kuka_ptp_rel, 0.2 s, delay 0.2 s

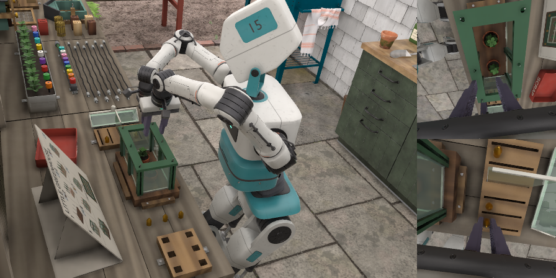R joints 113 56 -111 116 -79 84 -133, 405 -251 52, 0 0 -100, 17 -99 0, 17. L joints 140 14 -119 98 -37 58 -18, 405 -43 195, 5 -31 -95, 99 17 0, 46. Torso joints 299. Base. Camera 614 1207 1079, -26 -77 -58, -96 24 11

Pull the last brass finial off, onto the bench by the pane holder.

R: PTP_REL {A1 -0.28, A2 -0.01, A3 -0.11, A4 -0.09, A5 -0.24, A6 -0.23, A7 -0.07}
R: GRIP(33.8)
L: PTP_REL {A1 1.32, A2 -3.77, A3 -0.87, A4 -2.61, A5 1.91, A6 4.67, A7 -0.22}
